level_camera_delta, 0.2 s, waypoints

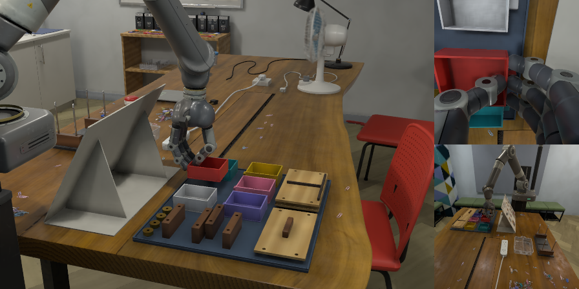R -66 517 1265, -5 100 2, -95 -5 31, 0, tips 0 -12 175, 30 9 178, 0 9 177, -30 9 178. Base. Camera 609, 0 35 94, 100 0 0

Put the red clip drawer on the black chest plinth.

R500447500500500500500t500517492i500491496m500492497r500491496 B500500500
